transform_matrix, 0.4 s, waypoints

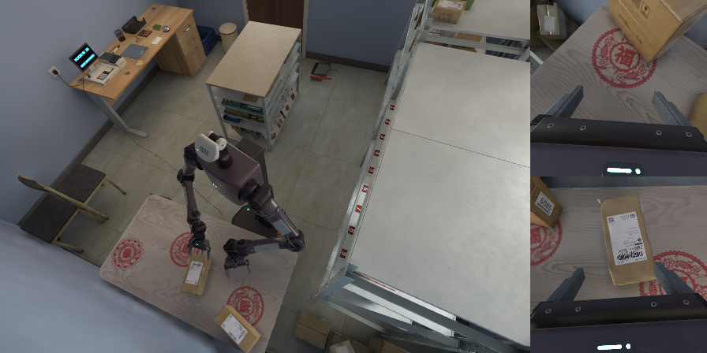R 461 14 195, 54 23 -81, 39 -92 0, 110. L 387 273 185, 37 44 -82, 77 -63 0, 110. Base. Camera 377 631 1748, -32 -36 -87, -63 77 -8
right matrix: 0.749 0.388 0.536 0.461 0.316 -0.922 0.225 0.014 0.582 0.001 -0.813 0.195; gripper: 0.110
left matrix: 0.516 0.773 0.370 0.387 0.633 -0.635 0.444 0.273 0.577 0.005 -0.816 0.185; gripper: 0.110
base: 0.000 0.000 0.000

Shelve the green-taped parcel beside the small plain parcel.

right matrix: 0.734 0.437 0.520 0.495 0.358 -0.899 0.252 0.011 0.578 0.001 -0.816 0.175
left matrix: 0.201 0.969 0.144 0.528 0.788 -0.247 0.564 0.348 0.582 0.000 -0.813 0.217
